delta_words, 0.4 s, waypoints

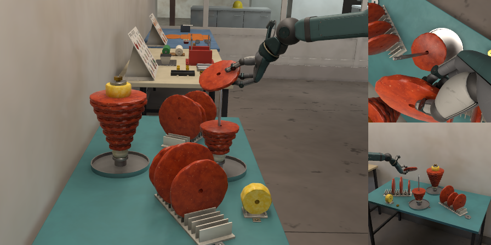R 152 280 1351, -92 24 32, 33 90 28, 7, tips 16 35 124, 27 56 125, 5 59 125. Base. Camera 665, 1 31 95, 100 -2 0

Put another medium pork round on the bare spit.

R right 10 away 71 tipnear 2 cw 16 tipleft 20 close 7t508531486i493481491m500491496 B500500500
